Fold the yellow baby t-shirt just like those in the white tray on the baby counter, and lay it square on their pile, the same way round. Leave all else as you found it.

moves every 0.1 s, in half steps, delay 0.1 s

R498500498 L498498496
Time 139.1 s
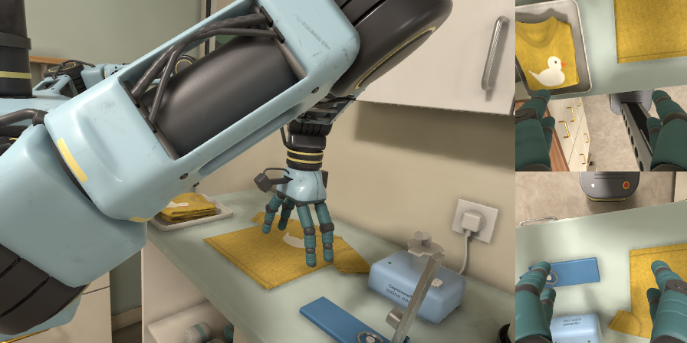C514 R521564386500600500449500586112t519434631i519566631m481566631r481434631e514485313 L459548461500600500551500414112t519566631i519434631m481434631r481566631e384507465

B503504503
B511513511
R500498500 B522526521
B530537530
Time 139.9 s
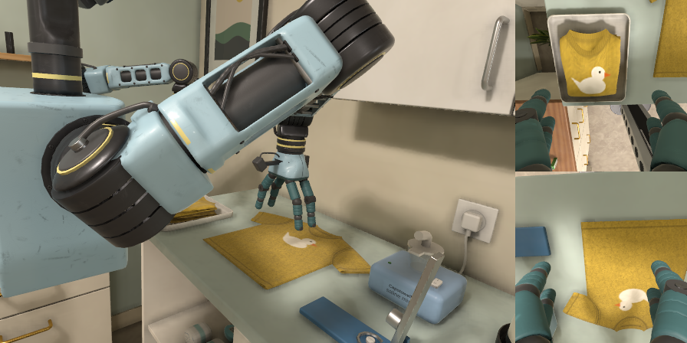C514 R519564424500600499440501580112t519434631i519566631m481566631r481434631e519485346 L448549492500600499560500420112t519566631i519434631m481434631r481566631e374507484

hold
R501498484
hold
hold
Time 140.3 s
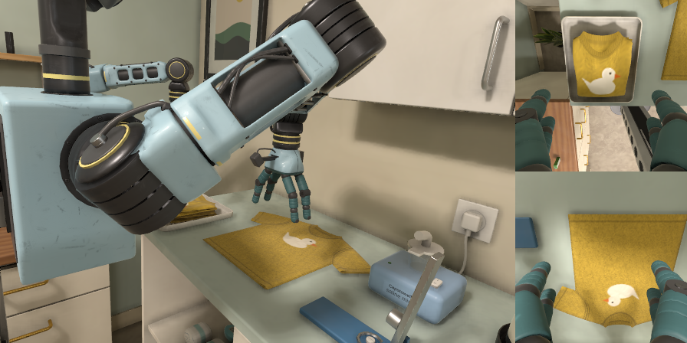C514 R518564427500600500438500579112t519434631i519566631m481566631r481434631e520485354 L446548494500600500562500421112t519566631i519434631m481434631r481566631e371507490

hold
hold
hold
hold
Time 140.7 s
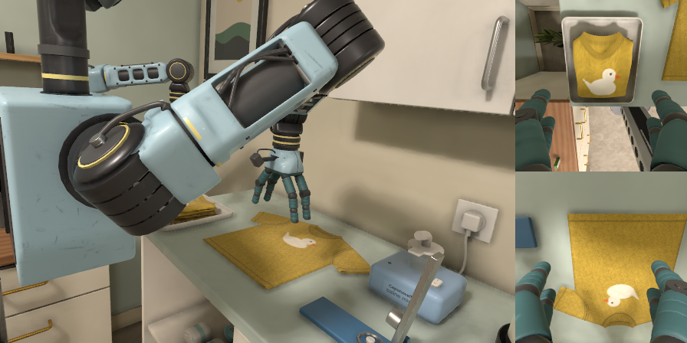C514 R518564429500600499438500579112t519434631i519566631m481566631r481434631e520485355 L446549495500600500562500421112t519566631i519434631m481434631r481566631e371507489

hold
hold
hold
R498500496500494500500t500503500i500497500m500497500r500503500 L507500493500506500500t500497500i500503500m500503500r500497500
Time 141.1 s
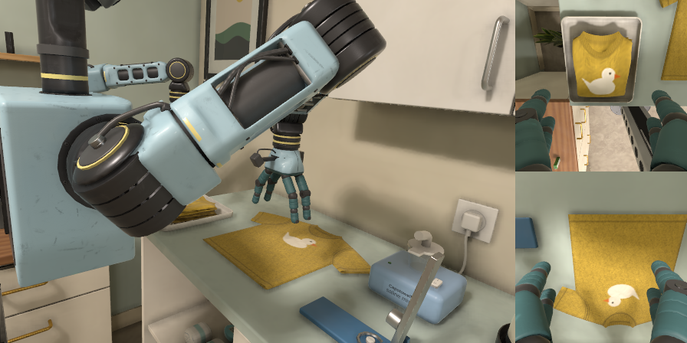C514 R518564428500600500438500579112t519434631i519566631m481566631r481434631e520485355 L446548495500600500562500421112t519566631i519434631m481434631r481566631e371507489

R499500492500488500500t500505501i500493502m500493502r500507502 L513500483500512500500t500495502i500508503m500508503r500492503
R499500486500482500500t500504500i500496500m500496500r500504500 L520500474500518500500t500496500i500504500m500504500r500496500
R499500484500478500500t500506502i500490503m500490503r500510503 L525500470500522500500t500494502i500510503m500510503r500490503
R499502484500476500500t500515503i500476504m500476504r500524504 L529502468500526500500t500485503i500523504m500523504r500477504
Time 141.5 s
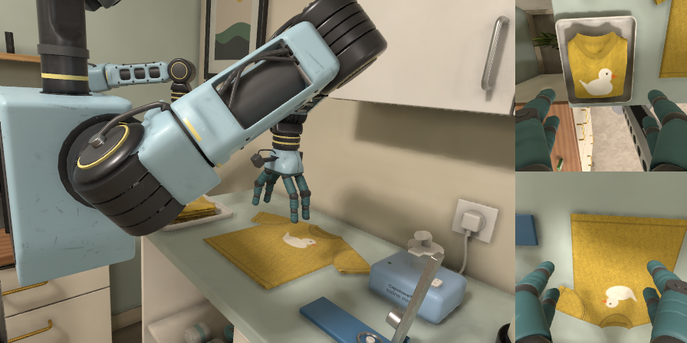C514 R518564427500600500432500574104t519440632i519560632m481560632r481440632e521485354 L449549492500600500555500417104t519561632i519440633m481440633r481560633e373506490

R497504486500474500500t500503499i500498499m500498499r500502499 L531504466500528500500t500498499i500501499m500501499r500499499
R497506484500472500500 L533508465500532498500
R497506482500468500500t500497497i500508496m500508496r500492496 L533510461500534500500t500504497i500492496m500492496r500508496
R499508482502466500500t500502499i500502498m500502498r500498498 L536514459500536498500t500498499i500498498m500498498r500502498
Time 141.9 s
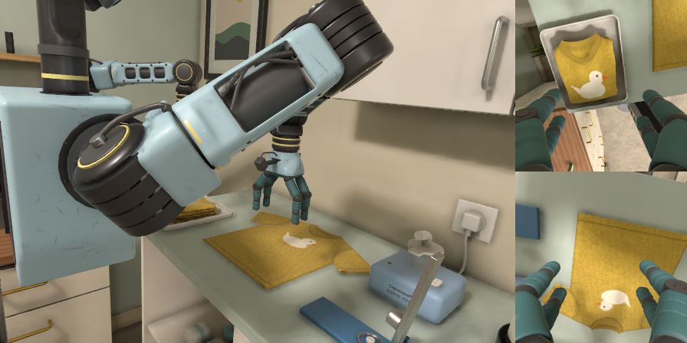C514 R517565425500600500422500563095t519444631i519555632m481555632r481445632e522486352 L454550487500600500541500409097t519557631i519444632m481444632r481556632e378503490

R497510482500464500500t500505500i500498499m500498499r500502499 L537516459500536500500t500496500i500507499m500507499r500493499
R497512482500464500500t500505500i500496499m500496499r500504499 L540518457500538498500t500495500i500503500m500503500r500497500e542480501
R498514480500462500500t500505500i500496500m500496500r500504500 L540522457500540500500t500495500i500503500m500503500r500496500e542480501
R498516480500460500500t500505500i500495500m500495500r500505500 L540524457500542498500t500496500i500504500m500504500r500496500e544482500
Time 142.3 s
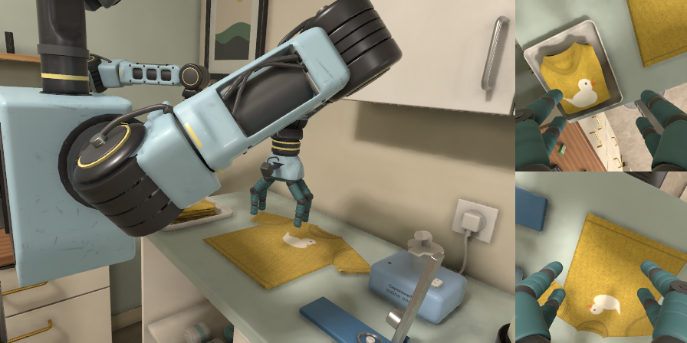C514 R517567422500600500411500546086t519450631i519552631m481552631r481448631e524488350 L460553481499600500521500402088t519552631i519448632m481448632r481552632e384500491

R498518480500460500500t500505500i500495500m500495500r500505500 L538526457498542498500t500495500
R497520482500458500500t500505500i500495500m500495500r500505500 L538528457498542498500t500495500r500496500
R497520482500458500500t500505500i500495500m500495500r500505500 L538530457500544500500t500495500i500509500m500509500r500496500
R497522482500458500500t500505500i500495500m500495500r500505500 L537532459500544500500t500495500i500504500m500504500r500496500
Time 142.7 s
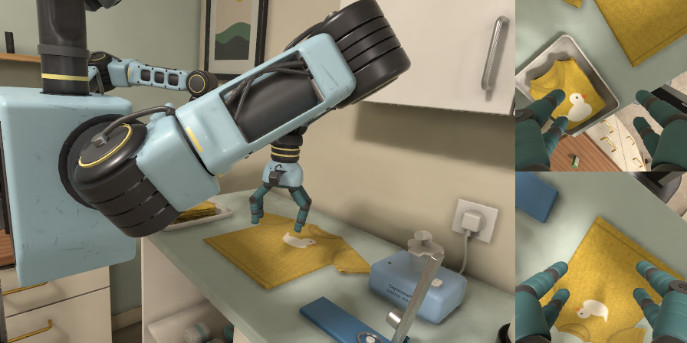C514 R517569420500600500404500528076t519455631i519547631m481547631r481453631e525489348 L465557475500600500501500400079t519547631i519451631m481451631r481548631e390498491

R497522482500458500500t500505500i500495500m500495500r500505500 L537534459500544500500t500495500i500508500m500508500r500491500
R497524484500458500500t500504500i500495500m500495500r500505500 L535536461498544498500t500495500i500504500m500504500r500496500
R497524484500458500500t500505500i500495500m500495500r500505500 L533536461498544498500t500495500r500491500
R497524486500458500500t500504500i500495500m500495500r500505500 L531538462500542498500t500495500i500504500m500504500r500496500
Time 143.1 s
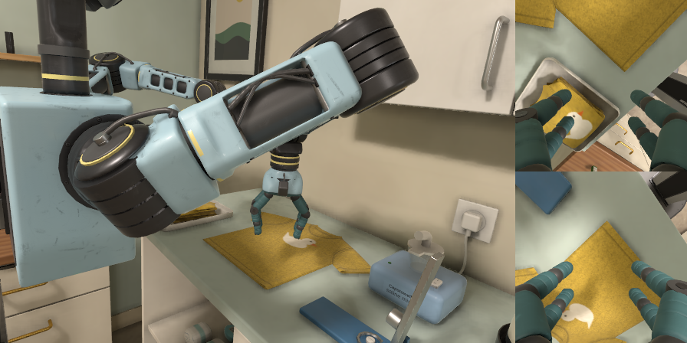C514 R517574417500600500400500502063t519461631i519541631m481541631r481459631e527492346 L472563468500600500474500403065t519540631i519459632m481459632r481541632e400498491

R497526486500458500500t500505500i500495500m500495500r500505500 L531542462500540498500t500495500r500496500e550502496
R497528486500458500500t500504500i500495500m500495500r500505500 L529546466500538500500t500495500i500504500m500504500r500495500
R499532486500460500500t500505500i500495500m500495500r500505500 L529550468500538500500t500495500i500504500m500504500
R499534488500462500500t500504500i500495500m500495500r500505500 L527552470500536500500t500495500i500504500m500504500r500495500
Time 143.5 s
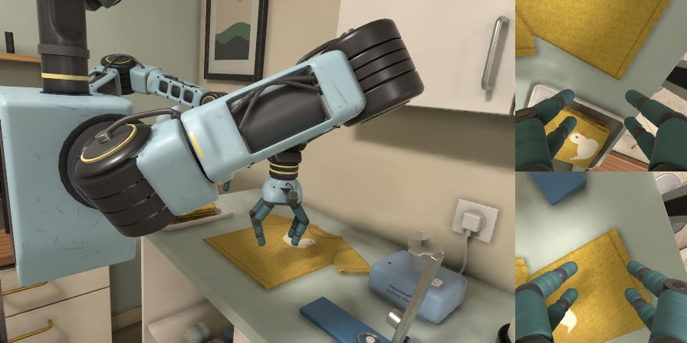C514 R516578416500600500402500482054t519466631i519536631m481536631r481464631e529494345 L476569463499600500456500410056t519534631i519462632m481462632r481536632e406499490

R499534490500462500500i500495500m500495500r500505500 L525556470500536498500i500505500m500505500r500495500
R497536490500464500500t500503500i500495500m500495500r500505500 L522556472498534498500i500505500m500505500
R497534490502466500500t500508499i500488498m500488498r500512498 L520556474498532498500t500497499i500503499m500503499r500496499
R497534490502468500500t500503500i500496500m500496500r500504500 L518554475500530498500t500493499i500510498m500510498r500490498
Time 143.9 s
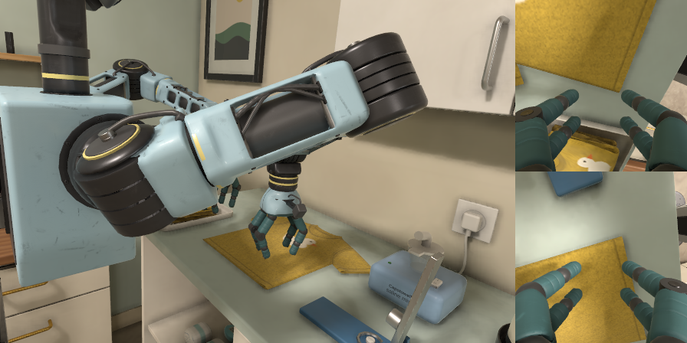C514 R516584414500600500408500460041t519472631i519529631m481529631r481471631e530498345 L481579459500600500438500422046t519530631i519468631m481468631r481531631e415502490

R497534492500470500500t500498500i500501500m500501500r500499500 L516552477500528498500t500501500i500502500m500502500r500499500
R497532492500472500500e503512508 L514550479500526500500t500502500
R497530494500474500500 L513546483500524500500
R498526494500478500500 L511542485500522500500t500501500i500499500m500499500r500502500e531516492
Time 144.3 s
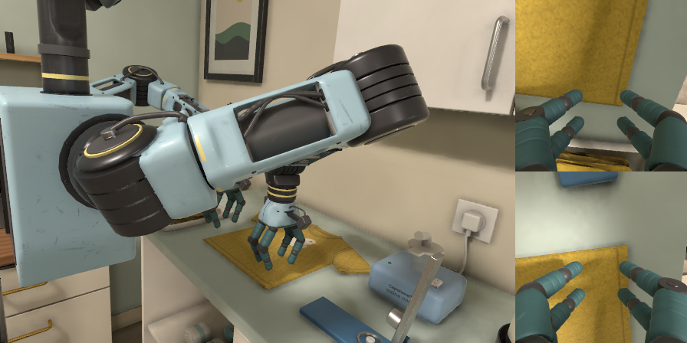C514 R516589413500600500415500447042t519471631i519529631m481529631r481471631e531500346 L483586456500600500428500430043t519529631i519471631m481471631r481529631e419505489

R498522496500480498500 L509536487500520498500e523510494
R498516496 L505524490
hold
L500504498
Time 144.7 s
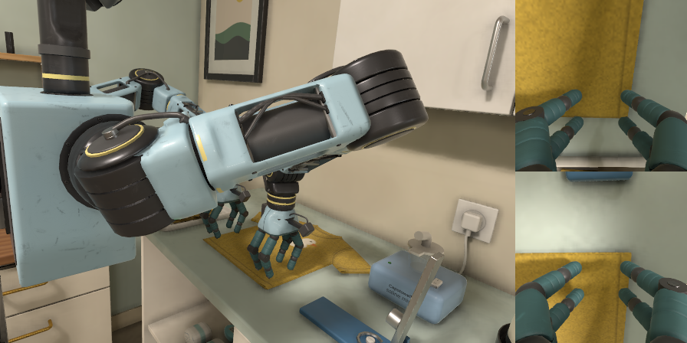C514 R516592412500600500421500439043t519470631i519530631m481530631r481470631e532501346 L485592454500600500422500438044t519530631i519470631m481470631r481530631e423507488

R498500498500498500500
hold
hold
R498498500
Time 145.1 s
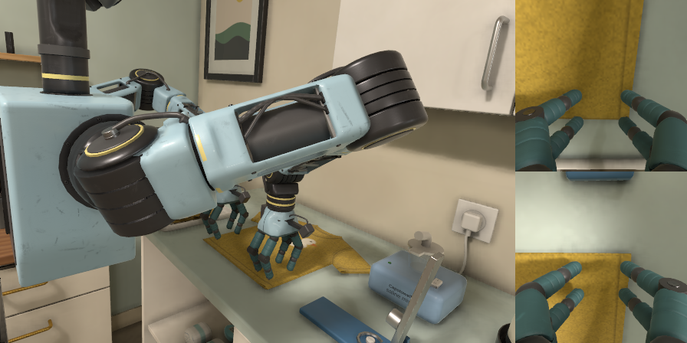C514 R516592412500600500421500438043t519470631i519530631m481530631r481470631e532502346 L485592454500600500421500438044t519530631i519470631m481470631r481530631e423507488

hold
hold
L496498498
R496498498
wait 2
R498498500
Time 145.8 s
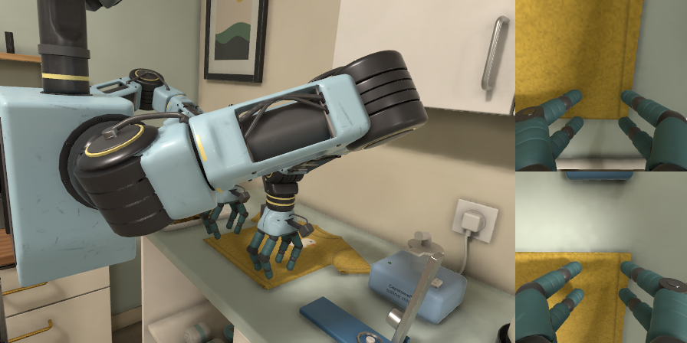C514 R516592412500600500421500438043t519470631i519530631m481530631r481470631e532501346 L485592454500600500421500438044t519530631i519470631m481470631r481530631e423507488

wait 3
R498502498 L496502498
R496506498 L494506498
R494510498 L492510497
R492512497 L492512497
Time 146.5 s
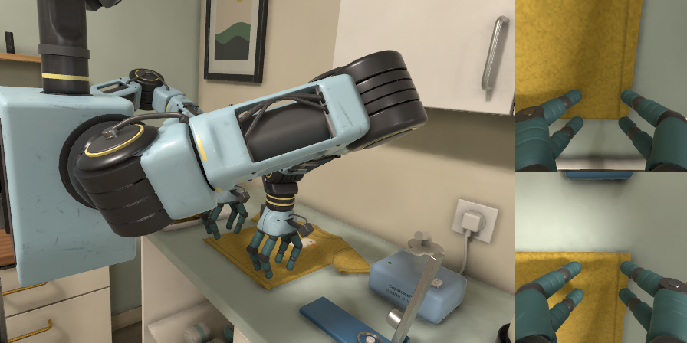C514 R516592412500600500421500438043t519470631i519530631m481530631r481470631e532502347 L485592454500600500421500438044t519530631i519470631m481470631r481530631e423507488

R492514497 L490514497
R492514497 L490514497
R494512500 L490514497
R494510500502502500500 L492510497
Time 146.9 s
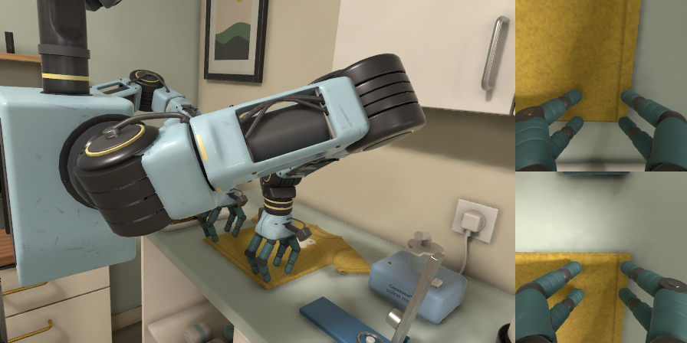C514 R515595412500600500421500438043t519470631i519530631m481530631r481470631e532502347 L484595453500600500421500438044t519530631i519470631m481470631r481530631e423508489

hold
R496504498 L496502498
R498502498500500500500
L498500498
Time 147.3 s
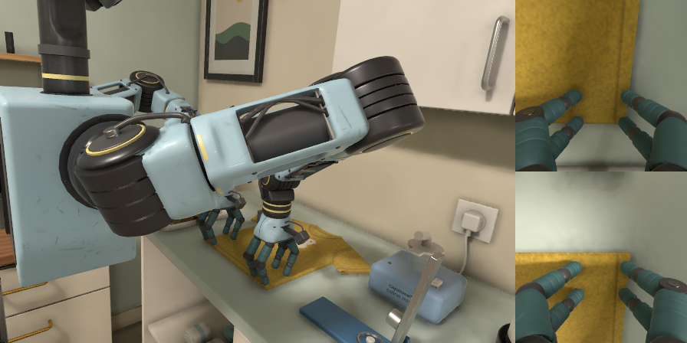C514 R514596412500600501421500439043t519470631i519530631m481530631r481470631e532503348 L483596453500600500421500438044t519530631i519470631m481470631r481530631e423509489

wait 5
R500500498
hold
hold
L498500498
R498500498 L498502498
R498502498 L498504498
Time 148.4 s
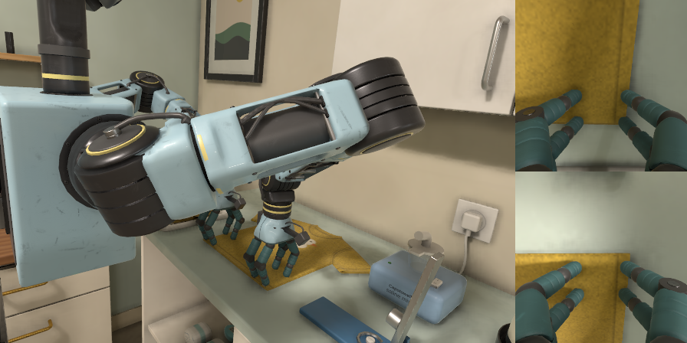C514 R515596412500600500421500439043t519470631i519530631m481530631r481470631e532503348 L483596453500600500421500438044t519530631i519470631m481470631r481530631e423509489

R498504498 L498506500
R498506498 L498506500
L498506500
R498506498 L498506498
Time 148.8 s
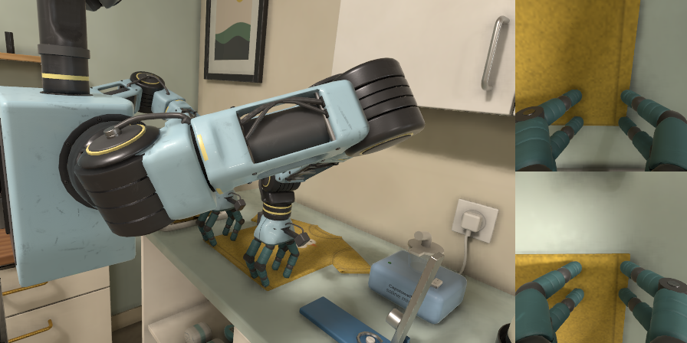C514 R514597412500600500421500439043t519470631i519530631m481530631r481470631e532504348 L483597453500600500421500438044t519530631i519470631m481470631r481530631e423509489

L500506498
hold
L500504500
Ri500501501m500502501
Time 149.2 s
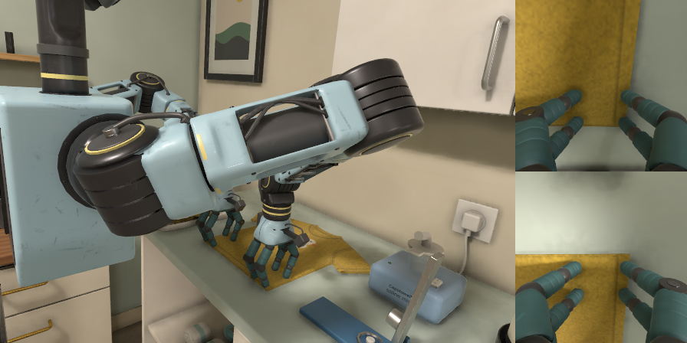C514 R514597412500600500421500439043t519470631i519529631m481529631r481470631e532504348 L483597453500600500421500438044t519530631i519470631m481470631r481530631e423510489

Ri500502501
L498504500500500500500t500501501r500501501
hold
Rr500500501
Rm500502501
Rt500500501
Lr500501500
Rt500501500i500498500m500498500r500503500 Lt500498500i500502500m500502500r500498500
Rt500505499i500492499m500492499r500509499 Lt500495499i500507499m500507499r500492499
R498504498t500509498i500486497m500486497r500514497 Lt500491498i500513497m500513497r500486497
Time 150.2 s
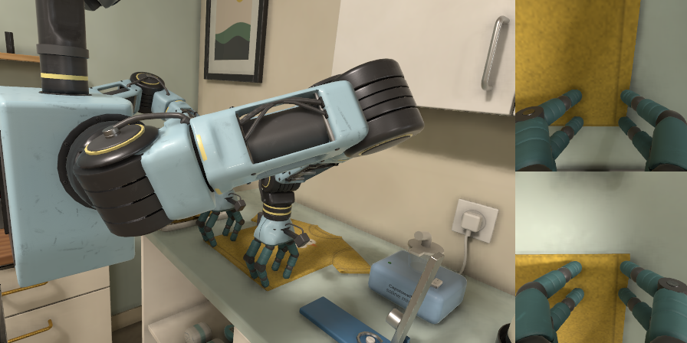C514 R514597412500600500421500439043t519470632i519529631m481529631r481470632e532504348 L483597453500600500421500438043t519530631i519470631m481470631r481530631e423510489

Rt500511497i500483495m500482495r500518495 L500504500t500486496i500520494m500520494r500479494
R500502500t500510498i500486496m500485496r500514496 Lt500487497i500518495m500518495r500482495
Rt500505499i500493499m500493499r500507498 Lt500492499i500510498m500510498r500490498
R498500500t500501501i500500502m500500502r500500501 L498502498t500498501i500501501m500501501r500499501
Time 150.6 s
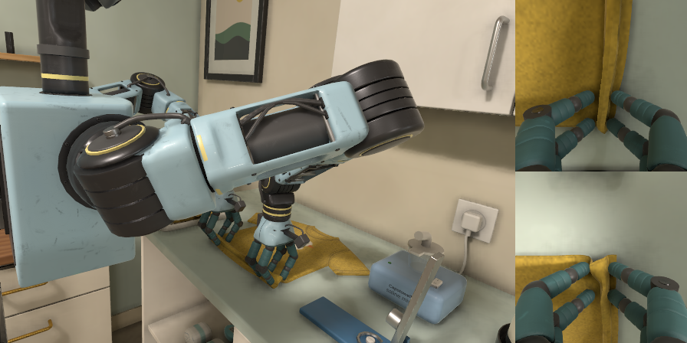C514 R515598412500600500421500439016t519481629i519514627m481513627r481486628e532504348 L483598453500600500421500438013t519516628i519488627m481488627r481512627e423510489

R496502498m500503502 Li500497503m500498503r500503503
Ri500504502m500504502r500497502 Lt500501502i500496503m500497503
Rt500499501r500497502 L498504500t500502502i500496502m500497502r500503502
R500504500m500504502
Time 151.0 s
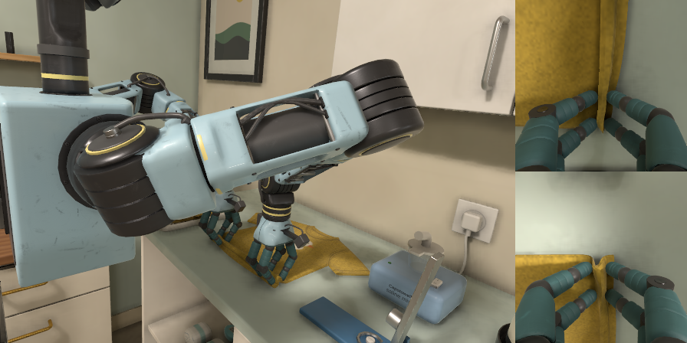C514 R514598412500600500421500439014t519482630i519513629m481513629r481486629e532504348 L483598453500600500421500438010t519514629i519487629m481488629r481511629e423510489

Ri500503502r500497501 Lt500502501i500498501
Ri500503502 Lr500503501
Rt500497501i500505501m500505501r500496501 Lt500504501i500496501m500495501r500505501
Rt500495501i500508501m500508501r500493501 Lt500508502i500493502m500492502r500509502
Rt500494501i500509501m500509501r500492501 Lt500510502i500491502m500490502r500511502
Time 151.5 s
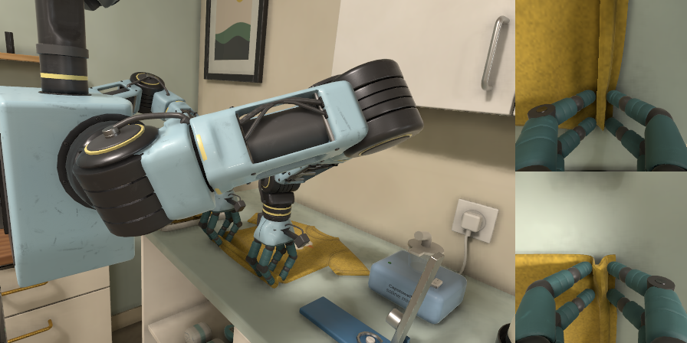C514 R514598412500600500421500439017t519482630i519515630m481515629r481484630e532504348 L483598453500600500421500438013t519514629i519485630m481486630r481513629e423510489

R498504498i500508502m500509502r500493501 Lt500509502i500491502m500491502r500510502
Rt500496501i500507502m500508502r500494501 L498506498t500508501i500492501m500492501r500509502
Rt500496501i500506502m500507502r500495501 Lt500507501i500493501m500493501r500508502
Ri500506501r500496501 L498504500t500506501i500494500m500494501r500507501
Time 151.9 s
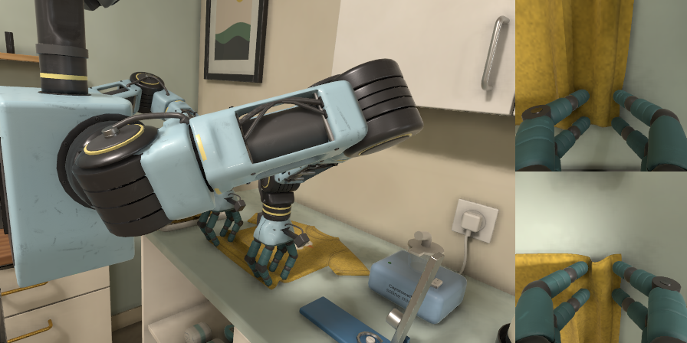C514 R514597412500600500421500439028t519477631i519521631m481522631r481477631e532504348 L483597453500600500421500438030t519523631i519477631m481477631r481522631e423510489

Rt500501500i500501500m500501500r500500501 Lt500501500i500501500m500501500r500501500
R498504498t500505499i500493499m500494499r500507499 Lt500494499i500509498m500509498r500492498
Rt500510497i500486496m500487496r500514496 Lt500488497i500518495m500517495r500484495
Rt500511497i500484495m500484495r500516495 Lt500484495i500523492m500522492r500478492
